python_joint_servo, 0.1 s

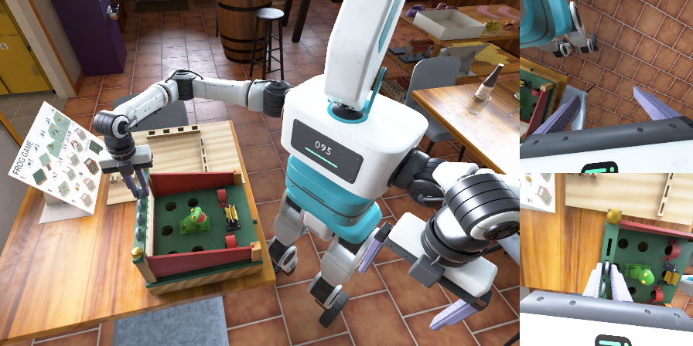R joints 89 62 -80 88 -91 99 148, 489 -395 241, 0 0 -100, -84 54 0, 21. L joints -6 125 36 116 -47 96 -139, 319 304 419, 0 0 -100, 0 100 0, 128. Torso joints 387. Base. Camera 647 256 939, -50 -47 -73, -70 71 2
right.servo_j([1.554, 1.080, -1.396, 1.531, -1.585, 1.730, 2.585])
right.gripper.move(0.021)
left.servo_j([-0.111, 2.174, 0.623, 2.026, -0.824, 1.670, -2.418])
left.gripper.move(0.128)
torso.move(0.387)
base.move(0.000, 0.000, 0.000)

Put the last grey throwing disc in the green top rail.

right.servo_j([1.560, 1.079, -1.393, 1.530, -1.583, 1.739, 2.585])
